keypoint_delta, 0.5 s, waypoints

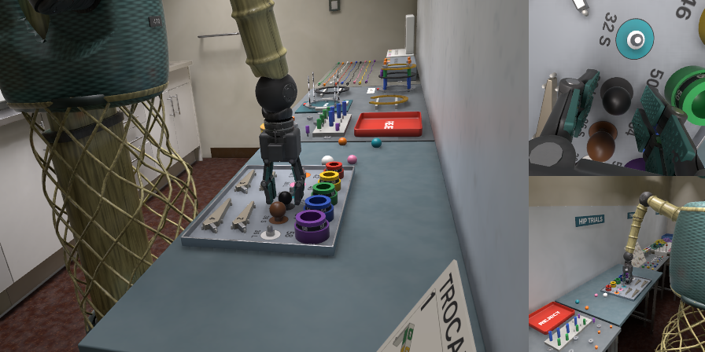R 10 389 904, 0 100 0, 96 0 -27, 52. Base. Camera 431, -3 35 93, 100 9 0

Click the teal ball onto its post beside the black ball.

R523449530499499500499500500 B500500500
